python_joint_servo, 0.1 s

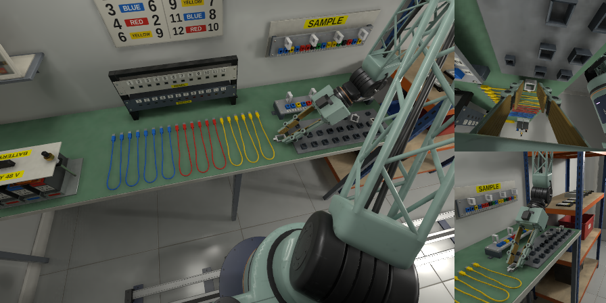R joints 40 50 121 44 51 9, 523 -173 880, 0 71 -71, -100 0 0, 40. Torso joints 163. Base. Camera 48 195 1579, 53 -12 -84, -22 -98 0
arm.servo_j([0.696, 0.866, 2.120, 0.776, 0.888, 0.153])
arm.gripper.move(0.040)
torso.move(0.163)
base.move(0.000, 0.000, 0.000)

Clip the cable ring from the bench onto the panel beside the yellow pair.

arm.servo_j([0.697, 0.868, 2.120, 0.776, 0.889, 0.153])
arm.gripper.move(0.023)
